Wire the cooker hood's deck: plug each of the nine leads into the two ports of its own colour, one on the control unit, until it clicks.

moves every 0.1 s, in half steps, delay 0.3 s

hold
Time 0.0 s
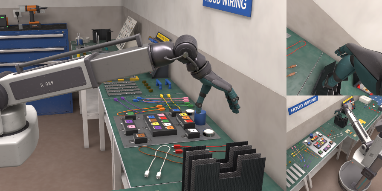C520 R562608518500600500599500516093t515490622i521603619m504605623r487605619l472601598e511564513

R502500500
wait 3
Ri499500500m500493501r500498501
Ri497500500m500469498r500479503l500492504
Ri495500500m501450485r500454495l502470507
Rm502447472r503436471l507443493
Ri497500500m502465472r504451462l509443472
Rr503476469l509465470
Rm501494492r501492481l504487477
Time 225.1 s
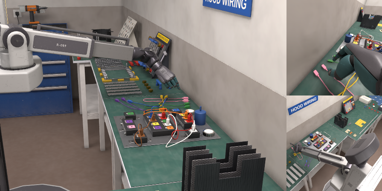C520 R546653714556581518531500405013t516525622i515569623m506536587r492532578l482532570e486609720

R512534504500512498500
R508526498
R504514496
hold
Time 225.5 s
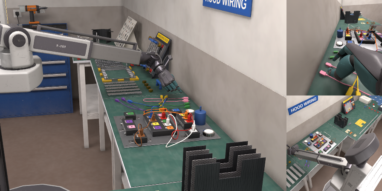C520 R550659718564577504507500400013t516525622i515569623m506536587r492532578l482532570e492616731

R500500498
hold
hold
hold
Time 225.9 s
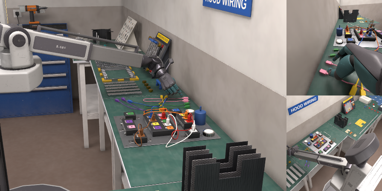C520 R551663718564577503505500400013t516525622i515569623m506536587r492532578l482532570e494620731

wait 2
R516512487502504500500t499502500i500498500
R531524477502508500500t500504499i501496499m500500499r500500499
R529530477500508500500t501515496i502485497m500499496r500499496l501499498
R519528483t500501501i499500500m500500499r499500500l500500501
R510522490t500506498i500495499m500500499r500499499l501500500
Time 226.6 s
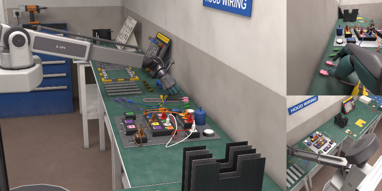C520 R553665717564577502503500400011t515526622i515568623m506536587r492532578l482532570e495620731

R504516494t499494502i499509501m500500502r500500501l500501502
R502514496i499505501m500500502
R502510496t499496502i499506501
R502508496t500504499i501496499m500500499r500500498l501500499
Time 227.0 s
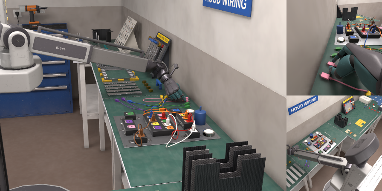C520 R556671714564577500500500400001t516533620i516562622m506536585r492531578l482532570e500626729

R502506498t499497501i500501500m500501500r500500499l501500500
Rt498496501i500501500l500500501
Rt498497501i499503501m500500501l500500501
Rt499505499i500497500m500499499r500499498l500500499
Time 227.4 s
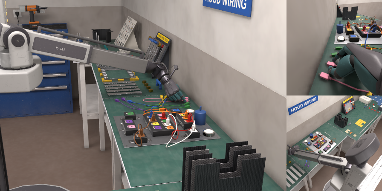C520 R556671713564576500500500400005t517531621i516566623m506536586r492531578l482532570e500627729

R502502500t499512497i501490498m500498496r500499496l501499496
R502500500t500516495i502485497l502499496
Rt500514496i502487497m500498496r500499496l502500496
R500498500t500508498i501492498m500498496r500499496l502500496
Rt500504499i500497499m500498496r500499496l501500496
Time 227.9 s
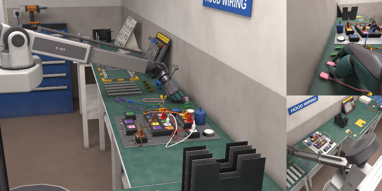C520 R556671713564577500500500400000t516537620i516561622m506535584r492531575l482531568e500627729

Rt500504499i500496499m501499496r500499496l501499496
Rm501499496r500499496l500500497
Rm500499496r500499496l500500497
hold
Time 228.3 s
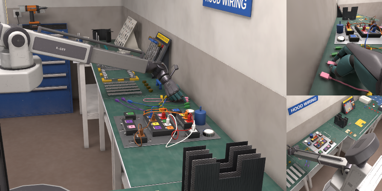C520 R556671714564577500500500400000t516538621i516562622m506533580r492529571l483531562e500627729

Rm500500497r500500497
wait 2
R500484496
R500466494
R496448488500496504500
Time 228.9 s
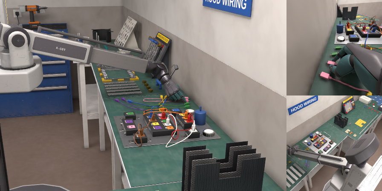C520 R556671714564577500500500400000t516538621i516562622m507532574r492529567l483531558e500627729

R493438480500488510500
R489436470499478520500
R487438465497468526500
R484446459495464530500
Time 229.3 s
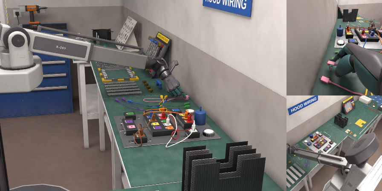C520 R555663712563578502503500400000t516538621i516562622m507532574r492529567l483531558e500621728

R482454457493464530500
R482462457491464528500
R482468457489462528500
R480472455485462529500
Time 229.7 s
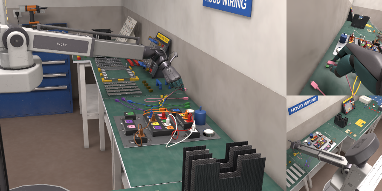C520 R551650704541590513529500404000t516537621i516562622m507532574r492529567l483531558e497601712

R480474455483464527500m500500499r500501498
R480478455483464527500t501506498i501494499m500500498
R478482455481464527500t501508497i501492498m500500497r500500497l501500500
R478484455479464525500t501506498i501494499
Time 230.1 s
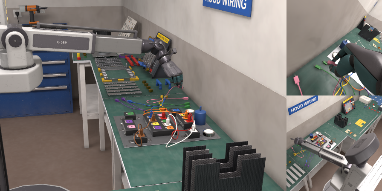C520 R546644695519598511554499416000t516537621i516562622m507533574r492529566l483531558e495592701

R478486455479464523500t500508497i501492498l501500499
R476490455477462521500t500506498i501494499
R476492455475462519500t500508497i501492498m500500499
R476496455475464517500t500509497i501491498r499500498
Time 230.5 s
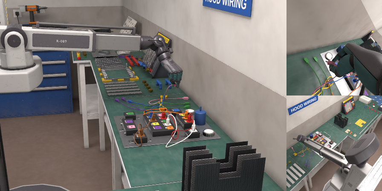C520 R540640685499600499574500433000t517538621i516562622m507533571r492529565l483531557e494587693

R476498457473464515500t501511495i502489497
R474500457470464513500t501513495i502487497
R474502457470464511500i502486496l500500501
R474504459470464509500t500508497i501491498
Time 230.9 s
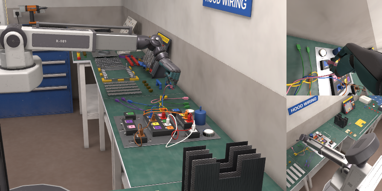C520 R535639674489597478590500456000t517538621i516562622m507533570r492529564l483531556e489587687

R474506459470464507500t499506498i501493499
R472510459468464505500t499504498i501496499
R472514461468464503500m500500501r500501499l501500502
R475518463470464501500t499507498i501493498m500500502
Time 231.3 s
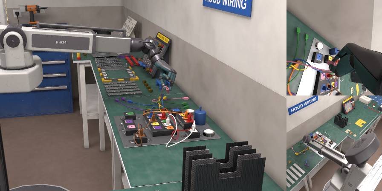C520 R530639666491590457598500479000t517538621i516562622m507533570r492529564l483531557e483589684

R477522463470464499500r500501500
R477528465470464497500
R477536467472466495500
R483540475480476497500
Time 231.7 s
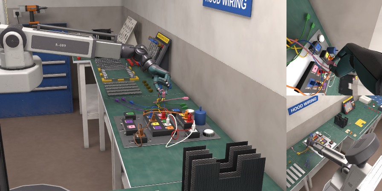C520 R524642657504577437600500506000t517538621i516562622m507533571r492529565l483531557e472595678

R489540484490488498500
R496534492
R500528494500498500500
hold
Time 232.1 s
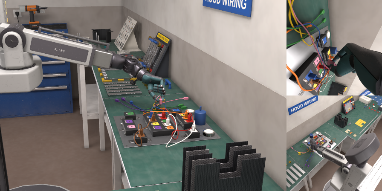C520 R520650650521564426596500528000t516538621i516562622m507533572r492529565l483531558e460607672

hold
R500500500
hold
hold
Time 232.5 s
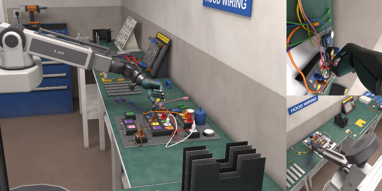C520 R520654650522564426596500529000t516538621i516562622m507533572r492529565l483531558e460610671

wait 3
R506510494494500500500
R508520490490500500500
R508520492492500500500
R506516496
R506512498
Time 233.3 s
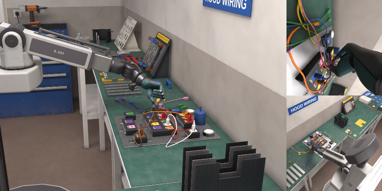C520 R521655649522562425596501528000t516538621i516562622m507533572r492529565l483531558e461613671

R508508498
R508506496
R506506496
R504506498
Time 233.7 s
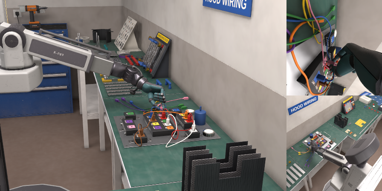C520 R522658648522560423596502528000t516538621i516562622m507533572r492529565l483531558e462615671

R500504500
R498504500
R496504502i501493499
Rm500500501
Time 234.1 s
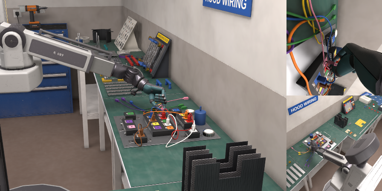C520 R523659648522560423596501528000t515538621i516562622m507533572r492529565l483531558e463616671

R502504500t501507498i501492498
Rt501509497i501490498m500500499r500500498
Rt501511496i502488497l501500500
Rt502512496i502487497m500500498
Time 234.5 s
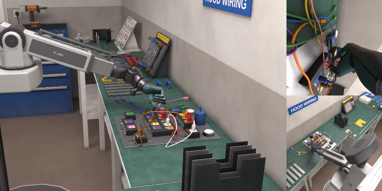C520 R522660649522560423596501528000t515538621i516562622m507533572r492529565l483531558e462617671

Rt502513495i502485496
Rt502515494i503483495m500500499l501500500
Rt502516494i503483495
R502502498502500500500t502515494
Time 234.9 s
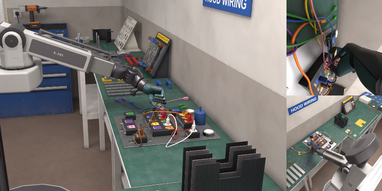C520 R522660649522560423596501528000t515539621i516562622m507533571r492529565l483531557e462617671

R504502498508500504500i502484495
R504500496516500505500
R504498494518500505500t502514495i502485496
R502498496520500507500
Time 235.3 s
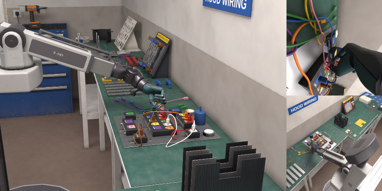C520 R522660649522561424596501529000t514539621i516561622m507533570r492529564l483531557e463616671

R502498498520500507500t502509497i502490498m500500499
R502498496520500507500t502506498i501493499m500500501
R502498496520500507500m500500502r499500500l501500502
R502500498520500505500m500500503r499500501l501500503
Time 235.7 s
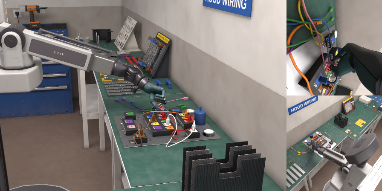C520 R522660648518572433596502529000t514539622i516561622m507533570r492529564l483531557e464611666

R502500498520500505500m500500503
R500498498520500507500t501508497l501501503
R500498498520500507500t501507498
R500500498522500507500
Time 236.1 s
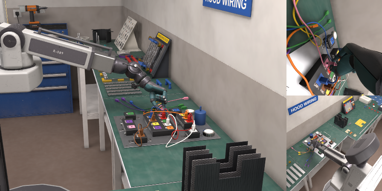C520 R522660648515581443596502529000t514538622i516561622m507533572r492529565l483530558e465608662

R502500496522500507500m500500501r500500499
R504500496520500507500
R504500496520500507500
R504500494520500505500
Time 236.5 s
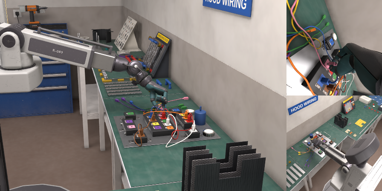C520 R522660648510590458596503529000t514537622i516561622m507533574r492529567l483531560e467605655

R504500496520500505500
R504500496520500507500
R504500496520500507500
R504500496522500507500
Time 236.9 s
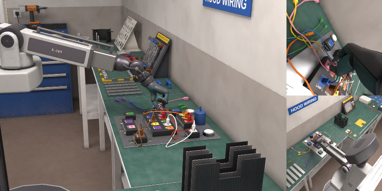C520 R522659648507595470595503530000t514537622i516561622m507533574r492529567l483531560e469603651

R502502496526500509500
R502502496526500509500
R502502498510500504500t502509497i501493498r499500499
R502502500494500496500t502511496i501492498m500500499
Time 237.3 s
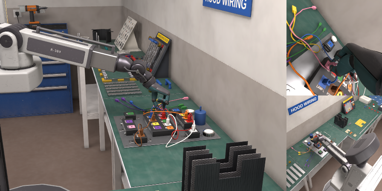C520 R522659648501599487595503530000t514537622i516560622m507533574r492529567l483531560e473602642

R500502502490500496500t502509497i501493498r500500498
Rt502510496i501492498l501500500
Rt502509497i501493498m500500499r500500497
Rt502508498i501494499r500500498
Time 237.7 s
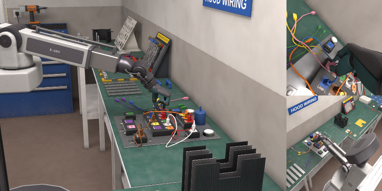C520 R522660648500600492595503530000t514537622i516561622m507533574r492529567l483531560e473602641

Rm500500501r499500499l501500501
hold
Rt502511496i502490498
R502504498t502516494i502485496m499500500
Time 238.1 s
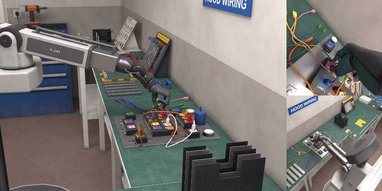C520 R522660648500600491595503530000t514538622i516561622m507533573r492529566l483531559e473602642

R502506498t503521491i503480494m500500498r500500497l501500500
R502508500t504524489i504478492m500500497l500500499
R500512500t504527487i504476491r500500496
Rm500500498l501500499
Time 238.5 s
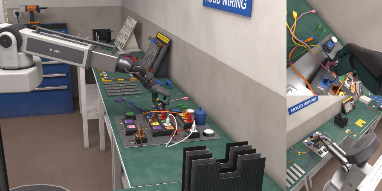C520 R522660648500600491595503530000t514537623i516560622m507533574r492529567l483531559e473602642

R500510498
Rm500500499
R502508498
hold
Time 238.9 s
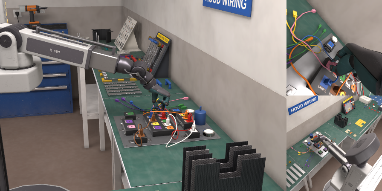C520 R522660648500600491595503530000t513538622i518559622m507533571r492529564l483531557e472603642

hold
hold
R504510498t507530485i503472488
R506512498t507531484i503471487
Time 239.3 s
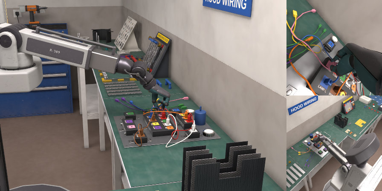C520 R522661648500600491595503530000t512538622i518559622m507533570r492529564l483531557e473603641

R504514500
R504514502i504471487
R502514500
R500514498
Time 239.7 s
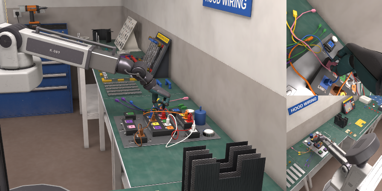C520 R522661648500600491595503530000t511538622i518559622m507533570r492529564l483531557e473604642

R502514496
hold
hold
hold
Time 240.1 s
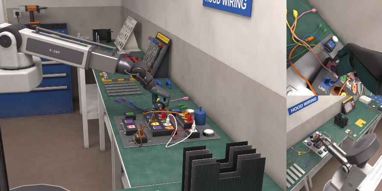C520 R522661648500600491595503530000t510538622i517558622m507533570r492529564l483531557e473604642

hold
R504510498t508528486i504475489m500500501r499500500l500500501
R502506500t506513493i501488496m500501507r499500503l500500506
R502502500t505495499i499505501m499502512r499501510l500501511
R500500498t504489500i498511502m499504510r500501507l500501507
R500498498t504489500i498512501m499503508l500501504
R500496500t503489501i499508501m500502506r500501503l500501502
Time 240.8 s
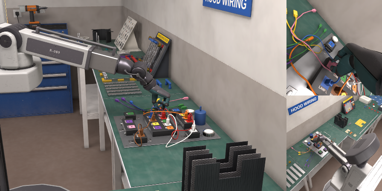C520 R522661648500600491595503530000t511536622i516559622m507533577r492529569l482530562e473604642

R502490500t502492500i500502500l500501502
R502484500r500501503l500501502
R500474500t500496500r500501503l500501504
R500466500
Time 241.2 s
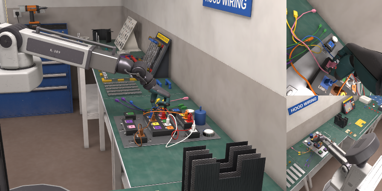C520 R522660648500600491595503530013t516525622i515569623m506537586r492531575l482532567e473603642

R500466500t499499501
R502470498t499501501
R502484498t499504500
R502496500
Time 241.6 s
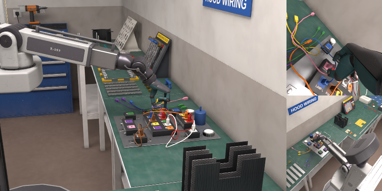C520 R522654648500600491595503530016t516522622i515569623m506537587r492532578l482533570e472597642

hold
hold
hold
hold
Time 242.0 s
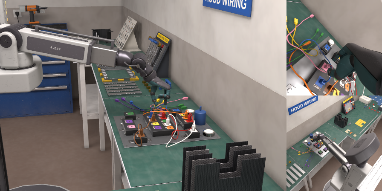C520 R522651648500600491595503530013t515525622i515569623m506537587r492532578l482533570e472595642

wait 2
R502482504502504500500
R506464512506510502500
R513464522512524504500
R517474531520540503500
R521482537526548501500
R522488541526548499500
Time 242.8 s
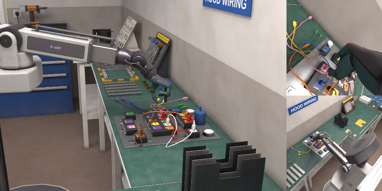C520 R523646650499600494597503525013t515525622i515569623m506537587r492532578l482533570e473591644

R522494543526548497500
R522500545526548495500
R522504547524548493500
R522506549524548491500
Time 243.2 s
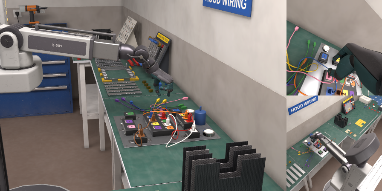C520 R527643659499599512600502491013t515525622i515569623m506537587r492532578l482533570e475590652

R520510549524548487500
R520514547523548485500
R520518547521548485500
R520520547519548483500
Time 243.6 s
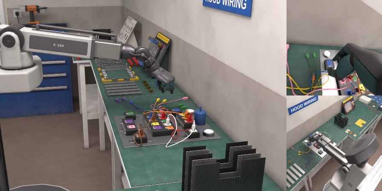C520 R532644670512595528590501457013t515525622i515569623m506537587r492532578l482533570e474593663

R520526547517550481500
R520534543517550479500
R520542539515548479500
R519546531511542480500
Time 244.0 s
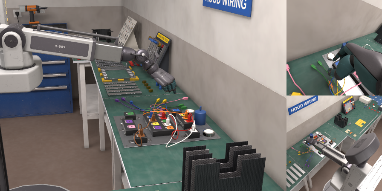C520 R536647679531589534573500431013t515525622i515569623m506537587r492532578l482533570e474598674

R517546519507530486500
R514542509504516494500
R510534500502506498500
R508526496
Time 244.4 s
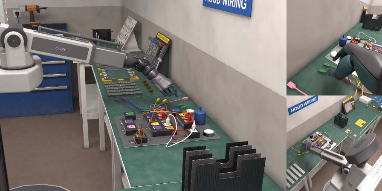C520 R541656689557578527543500410013t515525622i515569623m506537587r492532578l482533570e476613691

R504514496
hold
R502500498
R502500498
